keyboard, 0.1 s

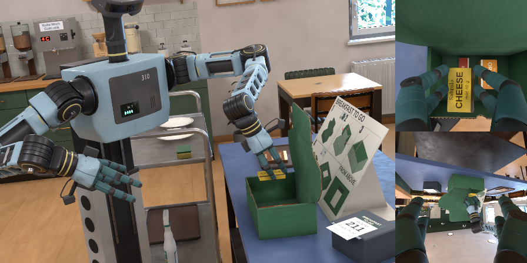R -218 427 1116, 78 53 35, -41 0 91, 112, tips 19 -66 131, 19 66 131, -19 66 131, -19 -66 131. L 175 526 1366, 43 90 4, 4 2 -100, 36, tips 19 26 131, 19 -26 131, -19 -28 131, -19 28 131. Base. Camera 1511, -3 27 96, 99 10 0

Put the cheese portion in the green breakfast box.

-
